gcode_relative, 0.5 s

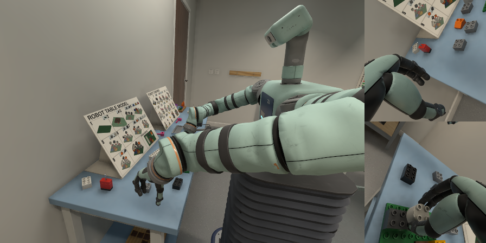R 414 40 71, 0 0 -100, 41 91 0, 28, tips 13 18 104, 18 58 105, 4 58 105. L 441 373 135, 1 -1 -100, -91 41 -1, 46, tips 13 -9 104, 18 -68 105, 3 -68 105. Base. Camera 291 714 483, 19 -92 -33, -97 -22 5

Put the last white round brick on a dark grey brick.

T1 G91 G1 X-1.3 Y1.2 Z-20.1 A0.2 B1.2 C-0.6 S11.2
T1 M100 (thumb) -0.1 3.2 -1.4
T1 M100 (index) -0.7 -2.2 -0.6
T1 M100 (middle) -0.5 -1.2 0.6
T2 G91 G1 X0.0 Y0.0 Z0.0 A0.0 B0.0 C0.0 S46.7
